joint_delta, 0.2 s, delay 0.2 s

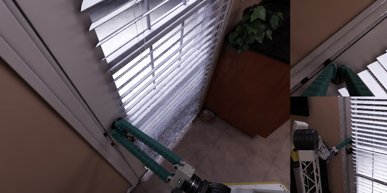R joints -75 -3 136 34 -49 -69, 428 721 1027, 64 77 1, 55 -47 70, 13. Torso joints 9. Camera 137 563 1630, 59 7 -80, -2 -99 -10

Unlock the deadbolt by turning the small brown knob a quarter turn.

R503493494502510493499
